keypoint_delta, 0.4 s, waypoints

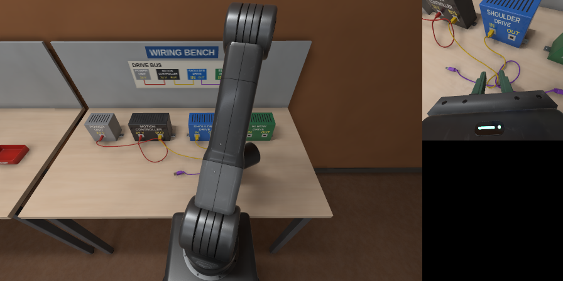R 28 670 519, -38 72 58, 84 2 53, 28. Base. Head 0 48. Camera 777, 0 74 67, 100 0 0

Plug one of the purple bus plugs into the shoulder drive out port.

R464509516463497435434497464 B500500500
